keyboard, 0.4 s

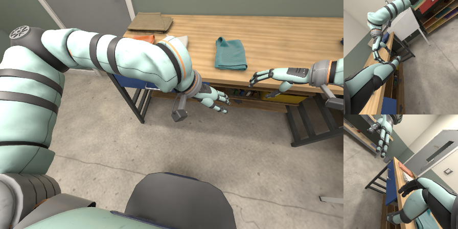R 290 323 267, -20 97 15, -76 -25 60, 52, tips 13 7 105, 18 71 105, 3 71 105. L 80 313 186, 0 100 -1, -96 0 -27, 25, tips 53 -83 64, 22 -117 86, 3 -125 90. Base. Head 12 46. Camera 1230, -5 87 48, 100 5 0

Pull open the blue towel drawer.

L> x25 thumb 2 4 4 index -2 51 9 middle 1 50 10
